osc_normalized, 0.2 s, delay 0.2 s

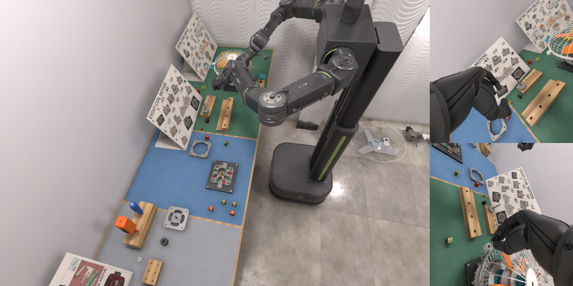R 485 -115 222, 16 -13 -98, 76 65 4, 8, tips 12 28 104, 20 50 105, 6 48 105, -9 36 47, -18 36 43. L 543 126 310, -3 -14 -99, -97 25 0, 12, tips 14 -22 90, 15 -56 92, 5 -37 62, -8 -34 55, -18 -34 49. Base. Camera 303 985 1127, 20 -54 -82, -97 -22 -9

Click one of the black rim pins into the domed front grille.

[0.001, -0.002, -0.030, 0.000, 0.000, 0.000, 1.00, 0.000, 0.000, 0.000, 0.000, 0.000, 0.000, 0.000, 0.000, 0.000, 0.000, 0.000, 0.000, 0.000, 0.000, 0.000, 0.000, 0.000, 0.000, 0.000, 0.000, 0.000, 0.72, 0.000, 0.000, 0.000, 0.000, 0.000, 0.000, 0.000, 0.000, 0.000, 0.000, 0.000, 0.000, 0.000, 0.000, 0.000, 0.000, 0.000, 0.000]
